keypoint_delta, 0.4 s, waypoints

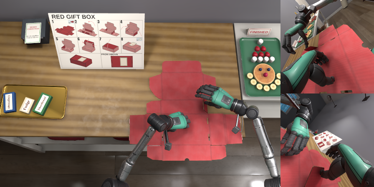R 292 1219 375, -56 77 32, -69 -64 34, 55, tips 16 12 124, 21 82 125, 4 83 125, -12 83 122, -28 85 109. L 177 1287 251, 0 100 1, -96 0 -27, 56, tips 15 -11 124, 21 -82 125, 4 -83 125, -13 -83 121, -27 -85 109. Base. Camera 2164, 0 95 31, 100 0 0

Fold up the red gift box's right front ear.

R564480438498503488486497480t499499500m500500500r500499500l500500500 L499511500517500503490499495t501495500i500500500m500500500r501500500l500500500 B500500500
